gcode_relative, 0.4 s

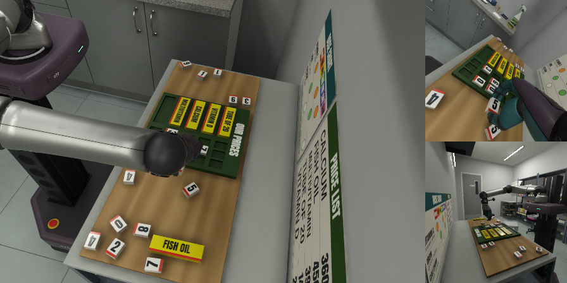R 513 -146 74, 0 -1 -100, 0 100 -1, 31, tips 15 25 124, 24 71 125, 6 71 125, -10 42 56, -22 41 51. Base. Camera 642 -515 682, -8 61 -79, 97 22 7

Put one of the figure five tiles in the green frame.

G91 G1 X13.2 Y21.0 Z-0.1 A0.0 B0.1 C-31.5 S16.4
M100 (ring) -0.2 2.1 -1.3
M100 (little) -0.5 1.3 -1.3
